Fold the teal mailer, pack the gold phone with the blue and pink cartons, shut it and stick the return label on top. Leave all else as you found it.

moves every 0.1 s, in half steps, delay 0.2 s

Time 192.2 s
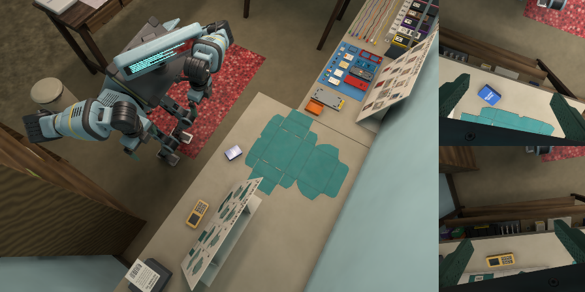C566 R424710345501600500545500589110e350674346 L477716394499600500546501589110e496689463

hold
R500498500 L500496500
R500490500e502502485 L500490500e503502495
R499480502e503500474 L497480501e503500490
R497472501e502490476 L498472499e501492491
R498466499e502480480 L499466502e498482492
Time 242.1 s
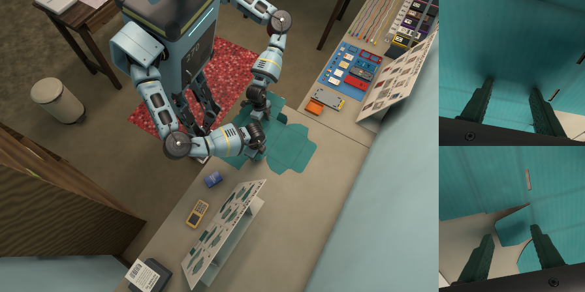C566 R537772357515599497557494582050e457700339 L551779405529594480557500582050e560692478

R522484524503500497500e518492505
R524472529506500497500
R532472541507498496500
R533478545509498495500
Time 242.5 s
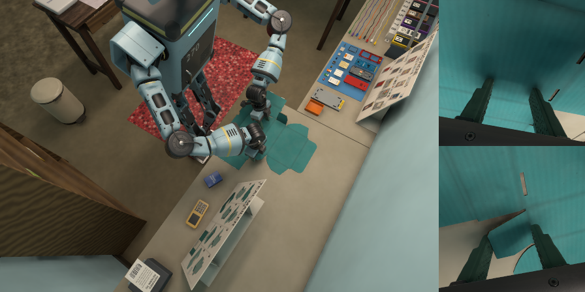C566 R540772361516599498557492582052e460699340 L551779405529594480557500582050e560691478

R533486543510500493500
R532498538510502493500
R528510537512500492500
R524520532512500492500
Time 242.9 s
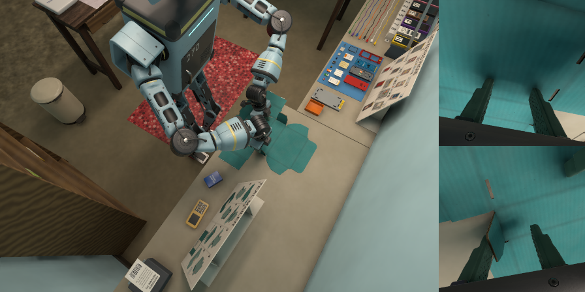C566 R546767370520598504556485581051e464700343 L551779405529594480557500582050e560691478

R520528525510500493500
R516532518509500495500
R509526510
R504518504
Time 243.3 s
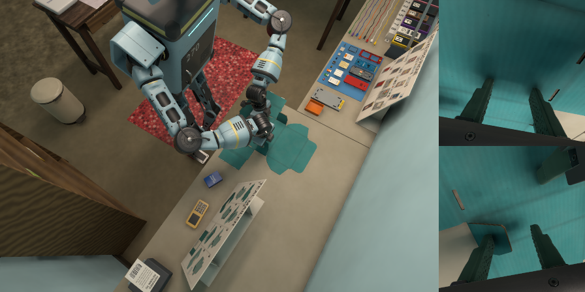C566 R551772377525596512555476580051e466705346 L551779405529594480557500582050e560691478

R502500493498500507500e510488499
R495482480496498514500e516476497
R489472464499496525500
R480476454504494537500
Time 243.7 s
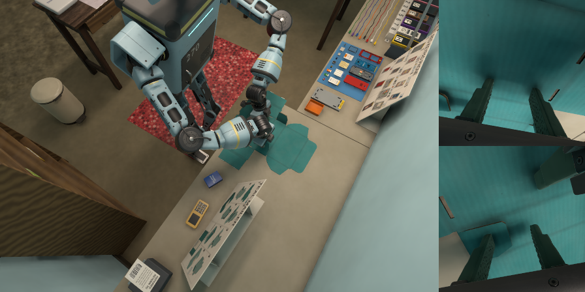C566 R552773377523597512556477580050e468703347 L551779405529594480557500582050e560692478

R478488452506494546500
R480498454508496547500
R486504467509496540500
R491510478508498530500
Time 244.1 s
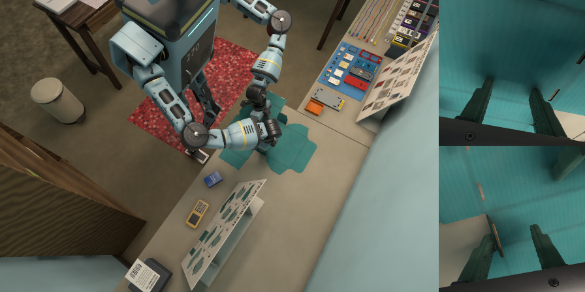C566 R547769368495599515557491582050e477698351 L551779405529594480557500582050e560691478

R495512483507500526500
R496510487506500522500
hold
R502504496
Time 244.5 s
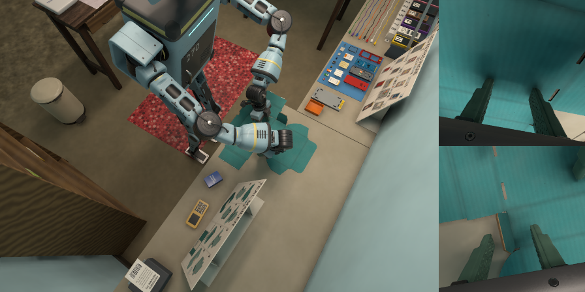C566 R545770363472594521557498582050e488698363 L551779405529594480557500582050e560691478

hold
hold
hold
hold
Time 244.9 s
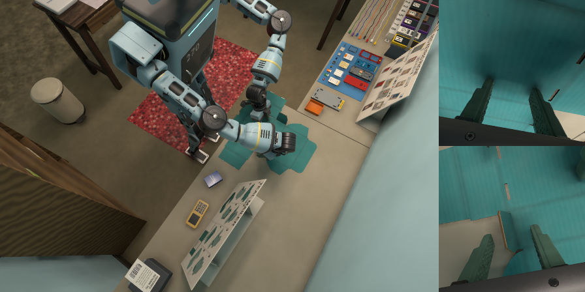C566 R545770363470593522557499582050e489698364 L551779405529594480557500582050e560691478

hold
R501504499
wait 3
R503502497501500501495
hold
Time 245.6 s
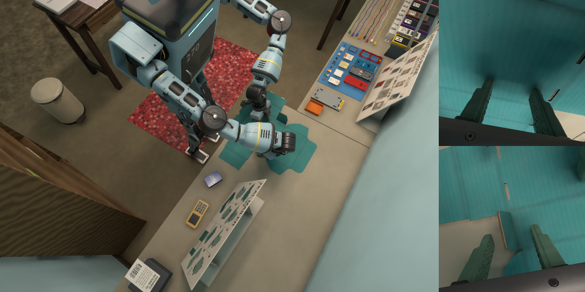C566 R545771363470593521557500582050e489698364 L551779405529594480557500582050e560691478

R501502499
R500504497500500500495
hold
R501502499500500500495
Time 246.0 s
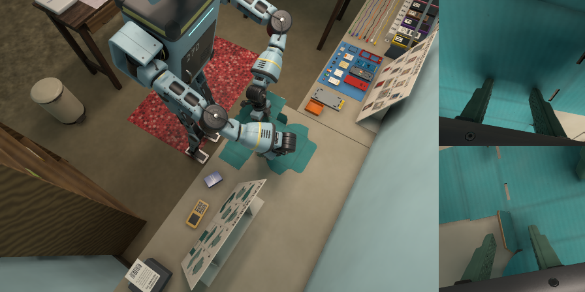C566 R545771363470593522557499582040e489698365 L551779405529594480557500582050e560691478

hold
R503502497500500500495
hold
R501502499500500500495
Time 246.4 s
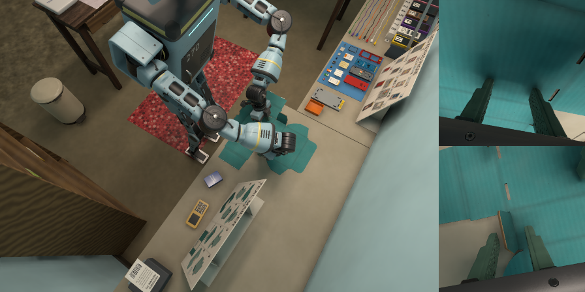C566 R545771363470593522557500582030e489698364 L551779405529594480557500582050e560691478

R501502499
R501502499500500500495
hold
R503504497501500501495
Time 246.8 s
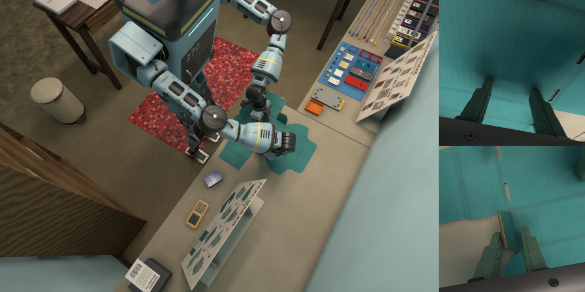C566 R545771363470593521557500582021e488698364 L551779405529594480557500582050e560691478

hold
R501502499500500500495
hold
R501502499500500500497
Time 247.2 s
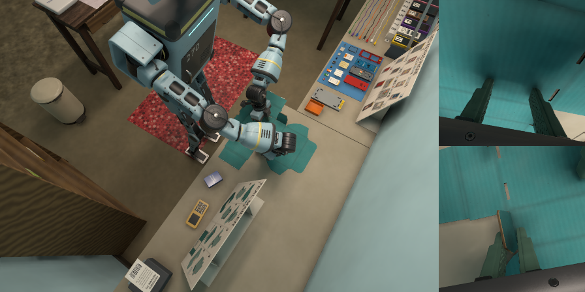C566 R545771363470593522557500582011e489698365 L551779405529594480557500582050e560691478

hold
R501502499500500500497
hold
hold
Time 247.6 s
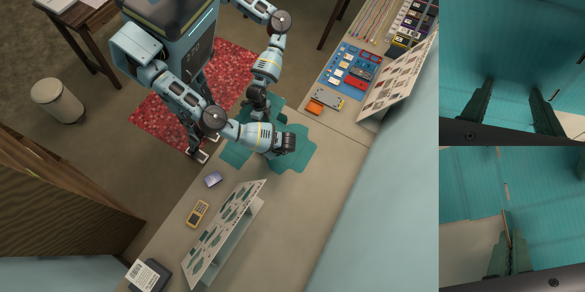C566 R545771363470593521557499582003e489698364 L551779405529594480557500582050e560692478

R502502496497500500500
R497498497495500494500
R494496500491500487505
R490492501485500481500
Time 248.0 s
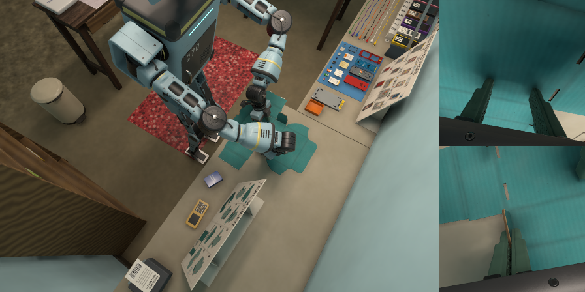C566 R545770364472594520557500582003e486698361 L551779405529594480557501582050e560692478

R486490505481500476500e442488436
R483490508481500474500
R480490510480500472500
R478490515479500471500
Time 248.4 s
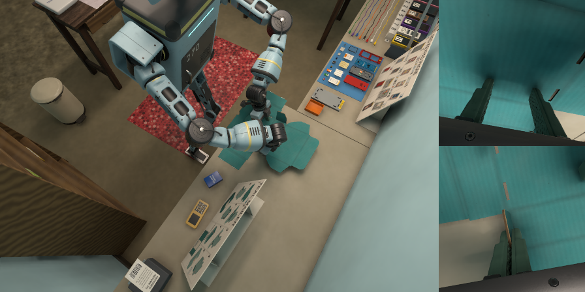C566 R542768365491599507557500582003e473697348 L551779404528594480558501582050e560691478

R477492516479500471500
R478496517480498469500
R476500519480498469500
R476504519480498472500
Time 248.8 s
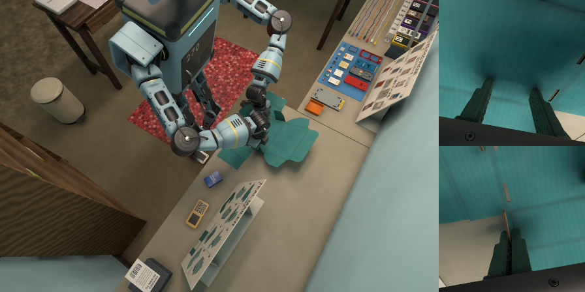C566 R538767367515598489558500582003e462697340 L551779404528594479558501581050e560691478

R476510519481498474500
R478514520481498474500e476520497
R478520520481498474500e479524500
R479524519483498478500
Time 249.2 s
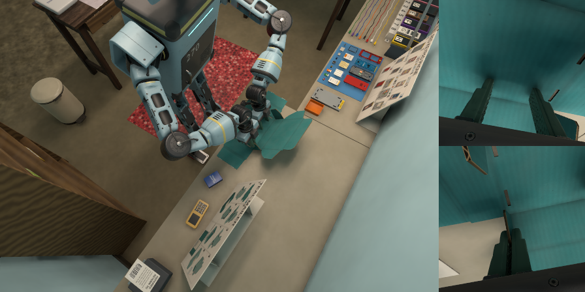C566 R534767370538589473558500582003e454700338 L551779404528594479558501581050e560691478

R479528516487498482500
R484530515493498490500
R487528512497498497500
hold
